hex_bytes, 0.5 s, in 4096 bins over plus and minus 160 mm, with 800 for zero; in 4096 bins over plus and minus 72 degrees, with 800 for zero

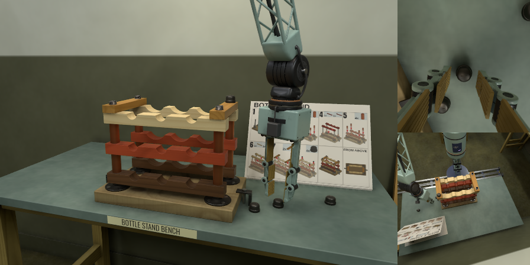R 235 360 821, 0 100 0, 71 0 -70, 47. Base. Camera 412, 0 23 97, 100 0 0

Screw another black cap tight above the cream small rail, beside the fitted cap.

805801927800800800BB7800800800
